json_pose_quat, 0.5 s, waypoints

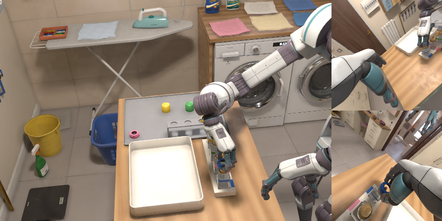R 616 -14 163, 1 0 -100, -1 100 0, 42, tips 21 27 153, 30 90 154, 6 89 154. L 600 355 351, 0 0 -100, -87 50 0, 119, tips 21 14 152, 30 -130 154, 6 -130 154. Base. Camera 1194 942 1268, -27 -75 -60, -92 38 -6
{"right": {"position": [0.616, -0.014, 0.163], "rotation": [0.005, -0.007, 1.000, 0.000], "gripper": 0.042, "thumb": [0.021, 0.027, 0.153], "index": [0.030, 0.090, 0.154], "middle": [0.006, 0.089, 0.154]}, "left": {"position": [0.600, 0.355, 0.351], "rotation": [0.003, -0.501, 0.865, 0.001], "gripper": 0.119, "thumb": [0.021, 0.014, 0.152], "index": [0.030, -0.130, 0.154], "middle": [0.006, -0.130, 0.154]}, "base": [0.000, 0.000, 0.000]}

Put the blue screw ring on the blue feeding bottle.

{"right": {"position": [0.616, -0.012, 0.142], "rotation": [0.007, -0.006, 1.000, 0.003], "gripper": 0.028, "thumb": [0.023, 0.044, 0.149], "index": [0.030, 0.077, 0.152], "middle": [0.006, 0.084, 0.153]}, "left": {"position": [0.599, 0.353, 0.352], "rotation": [0.004, -0.501, 0.865, 0.000]}}
